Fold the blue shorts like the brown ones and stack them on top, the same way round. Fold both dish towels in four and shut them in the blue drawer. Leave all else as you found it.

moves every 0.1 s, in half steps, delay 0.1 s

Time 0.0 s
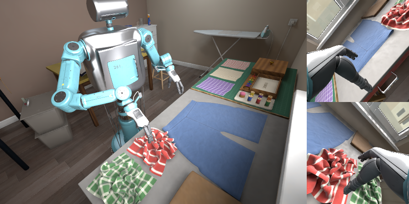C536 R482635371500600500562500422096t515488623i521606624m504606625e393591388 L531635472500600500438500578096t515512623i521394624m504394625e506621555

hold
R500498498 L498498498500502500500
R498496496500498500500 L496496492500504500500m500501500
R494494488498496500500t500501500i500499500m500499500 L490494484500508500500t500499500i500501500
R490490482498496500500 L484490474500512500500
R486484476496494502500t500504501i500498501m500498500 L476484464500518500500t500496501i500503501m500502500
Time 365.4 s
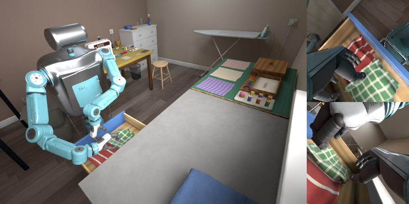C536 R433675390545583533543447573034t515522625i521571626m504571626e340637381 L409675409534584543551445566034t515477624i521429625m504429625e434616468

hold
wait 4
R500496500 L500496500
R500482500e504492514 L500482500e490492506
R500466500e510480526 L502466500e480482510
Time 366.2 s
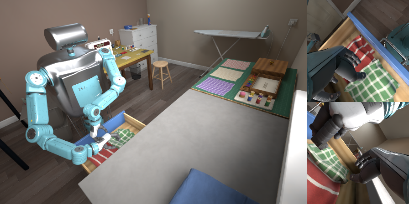C536 R433675390545583533543447573034t515522625i521571626m504571626e340637381 L409675409534584543551445566034t515477624i521429625m504429625e434616468

R500452502498500498500e512470530 L500452502e474470510
R500444500e510466526 L498446502e476466508
R500452500e510462522 L500452498e478464506
R500458500e512460518 L500456500e480462506
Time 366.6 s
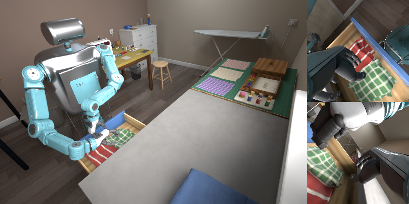C536 R433665390547582533542447573034t515522625i521571626m504571626e341631387 L409665409533584543551446566034t515477624i521429625m504429625e430610470

R500458500e512458518 L500458500e480462506
R500460500e512458516 L500460500e478462506
R500464500500500502500e512458516 L500462500e478462506
R500464500e514458518 L500462500e478464504
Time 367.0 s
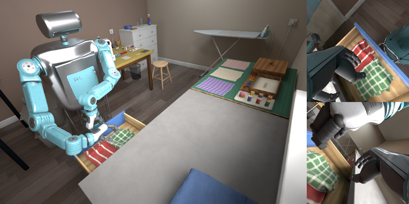C536 R433656390546582533543447573034t515522625i521571626m504571626e344622390 L409656409533584543551445566034t515477624i521429625m504429625e425602471

R500470500e516458518 L500472500e474466504
Re514470516 L500486500e476478504
Le486494502
hold
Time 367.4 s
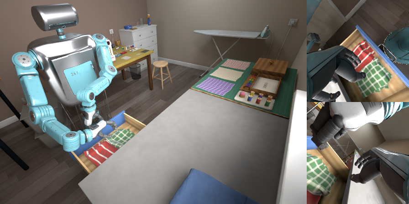C536 R433650390546583533543447573034t515522625i521571626m504571626e347614394 L409650409533584543551445566034t515477624i521429625m504429625e420595472

hold
L500498500
R500498500502500500500
B498506500
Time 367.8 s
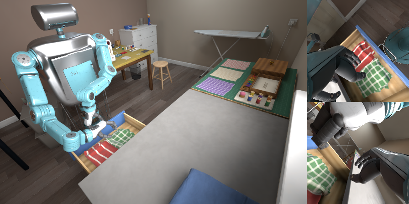C536 R433650390546583533543447573034t515522625i521571626m504571626e347614394 L409650409533584543551445566034t515477624i521429625m504429625e419596472

R500500500500500500500 B495520500
B491534500
B488544500
B488545500
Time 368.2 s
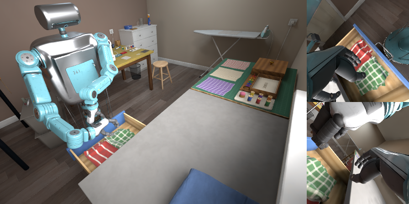C536 R436650397546582533543447573034t515522625i521571626m504571626e350614402 L412650416534584543551445566034t515477624i521429625m504429625e422595480

B490538500
B493525500
hold
hold
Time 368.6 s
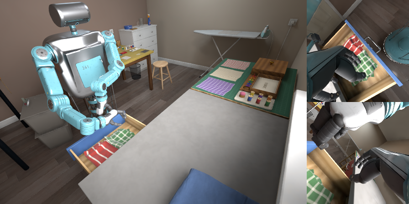C536 R443650414546583533543447573034t515522625i521571626m504571626e357614418 L419650433533584543551446566034t515477624i521429625m504429625e429596496

hold
hold
hold
hold
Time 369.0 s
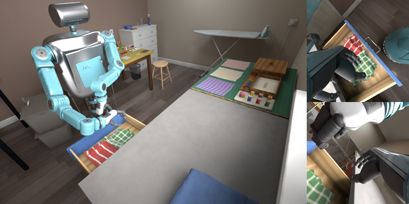C536 R443650413546583533543447573034t515522625i521571626m504571626e357614417 L419650432534584543551445566034t515477624i521429625m504429625e429596495

hold
R498500500500502500500 L502498502
R494498500500504502500 L506496506498498500500
R486496498502510506500 L510494510496494500500e528504514
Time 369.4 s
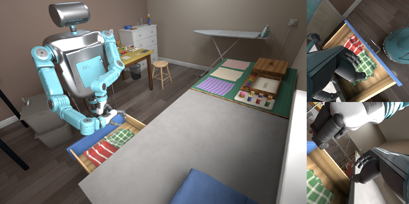C536 R443650413546583533543447573034t515522625i521571626m504571626e356614418 L419650432534584543551445566034t515477624i521429625m504429625e429596496

R480494498502514506500 L514490516494492498500e538506520
R474494500502520508500 L520486522494492498500e548504526
R470494500502522510500 L522484528494490498500e552502530
R466494502504524512500 L526484528492488498500e556498534
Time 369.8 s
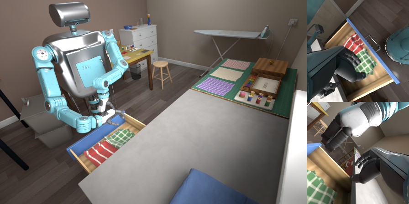C536 R439649413545584529553449567034t515522625i521571626m504571626e349618419 L422648436532585541547448571034t515477624i521429625m504429625e437597500

R464494502504526512500 L528484528492488500500e554494534
R464496506504526512500 L528484528492488500500e552490534
R464498508504526510500 L528482528492486498500e550486534
R464498506504526510500 L528484526492486498500e544492534
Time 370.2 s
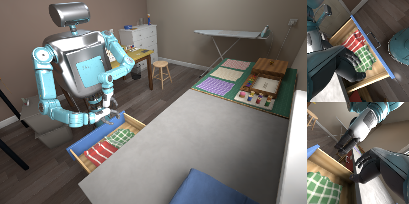C536 R431648413542588523569453555034t515522625i521571626m504571626e336622421 L427645442530587539540452578034t515477624i521429625m504429625e449596507

R464498508504526512500 L530484526492488498500
R464498510504526512500 L530486528492488498500
R464498512504526512500 L530486528492488498500
R464500516502526510500 L530486526492488500500
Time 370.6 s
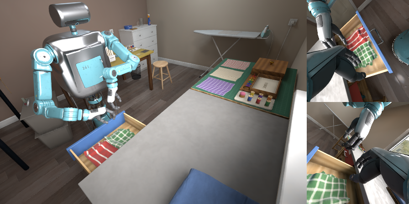C536 R423648415538591517582458539034t515522625i521571626m504571626e323624425 L434641447528589536532457584034t515477624i521429625m504429625e457595515

R464500516502526508500 L530486526492486500500
R460502520502526504500 L530486526492486500500
R458506522500526498500 L530486524490484500500
R456508526498528496500 L532488524490484500500
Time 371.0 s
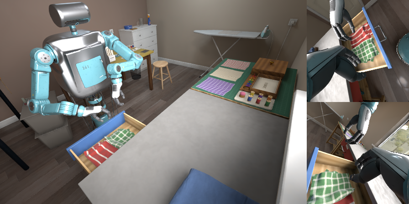C536 R415648418536593512590462521034t515522625i521571626m504571626e312625431 L440638453525591532523462590034t515477624i521429625m504429625e462596524

R454510528498528496500 L532488524490484500500
R450514530498528496500 L532486524490486502500
R450516530498528496500e450496600 L532488522492486502500
R450518530498528496500e458490608 L534488522492484500500e508508538
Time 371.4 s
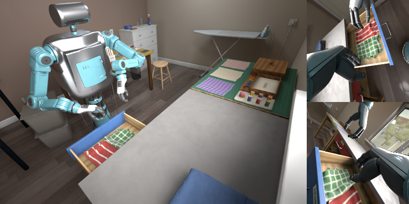C536 R405650423540591503591459503034t515522625i521571626m504571626e299626447 L447636458520594528513470594034t515477624i521429625m504429625e466597533

R452520530498528496500 L534490522490484500500
R454524532498528496500 L536490522490484500500
R454526530498528498500e468468594 L536488522492484502500
R458526528498528498500e470464580 L538488522490484502500
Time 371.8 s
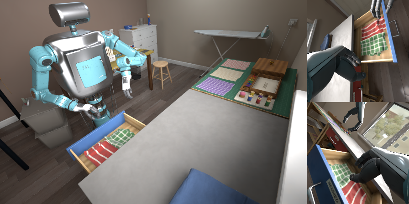C536 R395654429543590493589456484034t515522625i521571626m504571626e291622470 L454633462517596523502476597034t515477624i521429625m504429625e468598541

R462526528498528496500e478462574 L538490524490486500500
R468526526498528496500e490466572 L540490526490484500500
R472528524498528494500 L542490526490484502500
R476534522496524490500 L546490526490480504500
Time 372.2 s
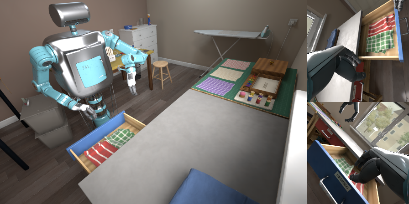C536 R387660435543589482582454467034t515522625i521571626m504571626e286614486 L462631467514597518490483598034t515477624i521429625m504429625e470598550

R478540518490520486500t500501500 L548490528488478506500
R480548516488518482500 L550490528488476506500
R482554516488516482500m500499500 L552492528488476506500
R484558514488516484500 L554492528488476506500
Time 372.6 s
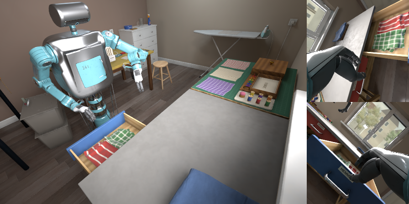C536 R382668439548583470571444457034t515523625i521571626m504571626e284610492 L472629473508599511475491597034t515477624i521429625m504429625e471597561

R486558514488516484500 L554492530488476508500
R490552512492514486500 L548492526488480506500
R494542508494512488500 L538494520490484504500
R496530504494508492500 L526496514494490502500
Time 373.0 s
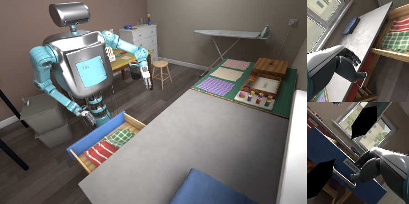C536 R379680441553574459559433455033t515523625i521571626m504570625e287614489 L482627479501600503460498592034t515477624i521429625m504429625e470596570

R498518502496504496500 L516498510498494502500
R500508500 L508498504
L502500500500498500500
R500500500
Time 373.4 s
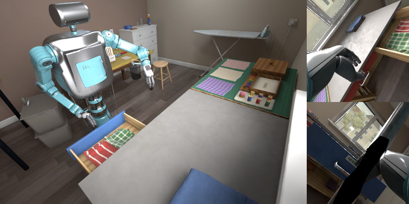C536 R379684442554571455554429455033t515523625i521571626m504570625e290617488 L486626481500600500455500589034t515477624i521429625m504429625e470595573

hold
L500500500
hold
R500500498
L500500498
R498500498
hold
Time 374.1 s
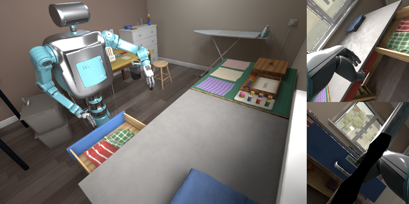C536 R379684442554571455554429455033t515523625i521571626m504570625e290617488 L486627481500600500455500589034t515477624i521429625m504429625e470595573

hold
hold
R500500498
R498500496
R496500494500498500500
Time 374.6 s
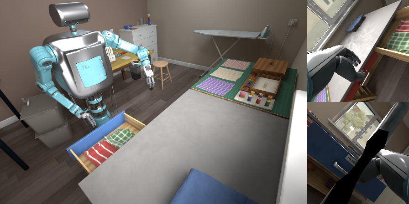C536 R378684441554571455554429455033t515523625i521571626m504570625e290617488 L486627480500600500455500589034t515477624i521429625m504429625e470595573

R494502492
R492502490500496500500
R492500490
R494500490500496500500
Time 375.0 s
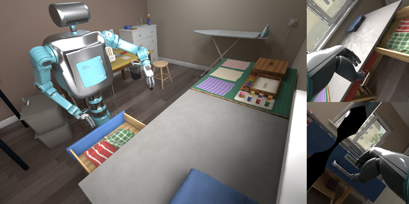C536 R377684439555571456555429456033t515523625i521571626m504570625e289617486 L486627480500600500455500589034t515477624i521429625m504429625e470595573

R494502490500496500500
R494502490500496500500
R492502490500496500500
R494502490500496500500
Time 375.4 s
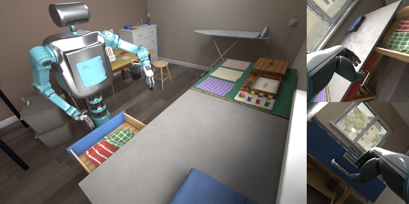C536 R376684437556571457556429457033t515523625i521571626m504570625e287617483 L486627480500600500455500589034t515477624i521429625m504429625e470595573

R498506492500496500500
R500508492500496500500
R502508494
R506508496
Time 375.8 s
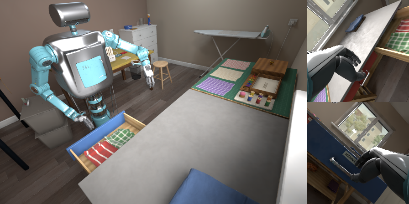C536 R375686436558571459558429459033t515523625i521571626m504570625e286617479 L486627480500600500455500589034t515477624i521429625m504429625e470595573

R508508496
R506508494
R504508494
R506508494
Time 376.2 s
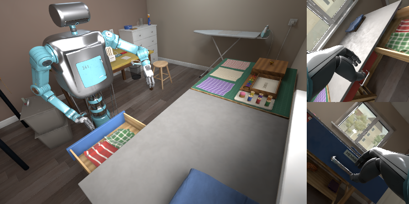C536 R376687435558571459558429459033t515523625i521571626m504570625e288619478 L486627480500600500455500589034t515477624i521429625m504429625e470595573

R508508496
R508508496
R506508496
R506508494
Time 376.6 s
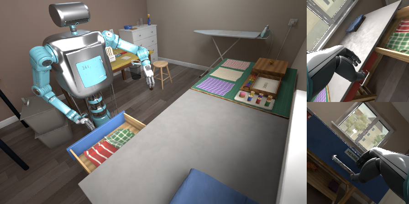C536 R378689434558571459558429459033t515523625i521571626m504570625e289620477 L486627480500600500455500589034t515477624i521429625m504429625e470595573

R506508494
R506508496
R508508496
R508510496
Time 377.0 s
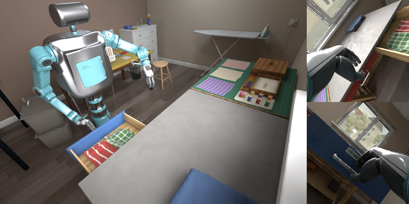C536 R379691433558571459558429459033t515523625i521571626m504570625e291622476 L486627480500600500455500589034t515477624i521429625m504429625e470595573

R506510496
R506508496
R508508494
R508508494
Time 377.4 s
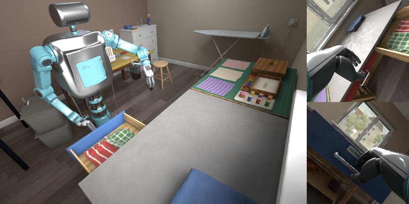C536 R381693431558571459558429459033t515523625i521571626m504570625e293623475 L486627480500600500455500589034t515477624i521429625m504429625e470595573

R506508496
R506508496
R506506496
R504506496
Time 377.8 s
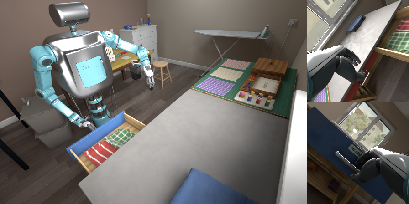C536 R382694430558571459558429459033t515523625i521571626m504570625e295624474 L486627480500600500455500589034t515477624i521429625m504429625e470595573

hold
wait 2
Rt500507500i500494500m500495500
hold
Rt500507500i500494500m500495500
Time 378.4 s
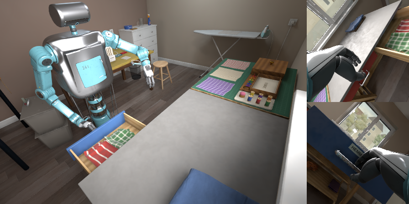C536 R383695430558571459558429459031t515524625i521570626m504570626e296625473 L486627480500600500455500589034t515477624i521429625m504429625e470595573

Rt500506500i500494500m500494500
Rt500506500i500494500m500495500
Rt500506500i500494500m500494500
Rt500506500i500493500m500494500
